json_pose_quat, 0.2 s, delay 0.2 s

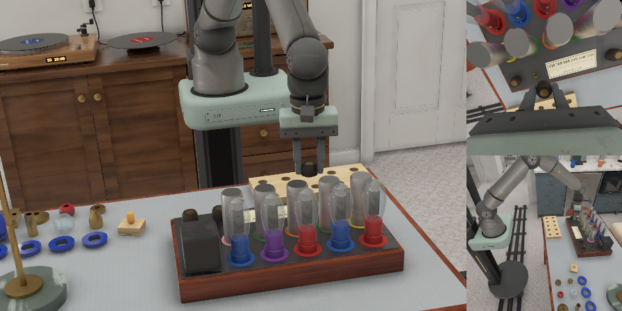R 629 105 138, 0 -1 -100, -18 -98 1, 33. Base. Camera 1767 -186 675, -91 11 -39, 15 99 -7
{"arm": {"position": [0.629, 0.105, 0.138], "rotation": [0.003, 0.996, -0.092, 0.000], "gripper": 0.033}, "base": [0.000, 0.000, 0.000]}

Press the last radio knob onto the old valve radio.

{"arm": {"position": [0.641, 0.126, 0.102], "rotation": [0.002, 0.996, -0.088, 0.004], "gripper": 0.030}}
